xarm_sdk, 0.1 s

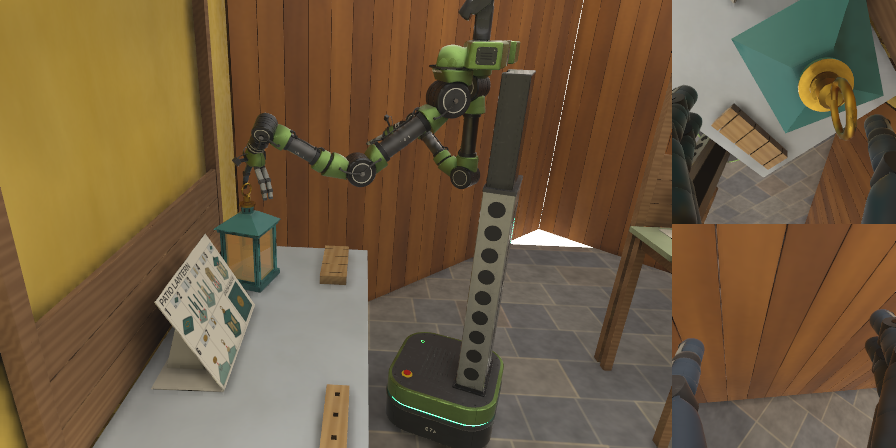R 518 -380 398, 69 -62 -37, -52 -79 33, 126, tips 0 -75 146, 12 74 147, -12 74 147. L 644 540 362, 0 0 -100, 91 -42 0, 126, tips 0 75 145, 12 -74 147, -12 -74 147. Base. Camera -256 1855 875, 38 -85 -37, -91 -42 2
right.set_servo_cartesian([518.5, -379.7, 398.2, 138.3, -60.0, 4.1])
right.set_gripper_position(850)
right.move_thumb(0.0, -74.9, 145.6)
right.move_index(11.5, 73.7, 146.7)
right.move_middle(-11.5, 73.7, 146.7)
left.set_servo_cartesian([644.0, 540.0, 362.3, -179.8, -0.1, 65.3])
left.set_gripper_position(850)
left.move_thumb(0.0, 75.4, 145.3)
left.move_index(11.5, -74.2, 146.6)
left.move_middle(-11.5, -74.3, 146.7)
base.move(0.0, 0.0, 0.0)

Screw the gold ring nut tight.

right.set_servo_cartesian([519.2, -379.8, 398.0, 138.4, -60.0, 4.0])
right.move_index(11.5, 73.6, 146.7)
right.move_middle(-11.5, 73.6, 146.8)
left.set_servo_cartesian([612.1, 539.3, 363.1, -179.7, 0.1, 65.4])
left.move_thumb(0.0, 75.2, 145.1)
left.move_index(11.5, -74.0, 146.4)
left.move_middle(-11.5, -74.5, 146.3)
base.move(0.0, -0.1, 0.0)
